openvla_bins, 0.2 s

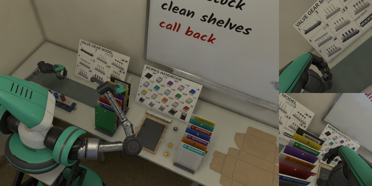R -135 18 1529, -3 59 80, 61 -62 49, 48, tips 15 16 124, 24 78 126, 6 78 125, -10 40 66, -22 39 60. L -554 -116 1841, -3 59 81, -50 69 -52, 22, tips 15 -28 124, 24 -65 125, 6 -66 125, -10 -42 56, -22 -42 51. Base. Camera 1576, 3 -60 -80

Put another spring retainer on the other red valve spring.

158 136 133 127 140 145 127 128 128 128 128 128 128 128 128 128 128 128 128 128 128 128 105 135 120 126 126 124 18 128 128 128 128 128 128 128 128 128 128 128 128 128 128 128 128 128 128
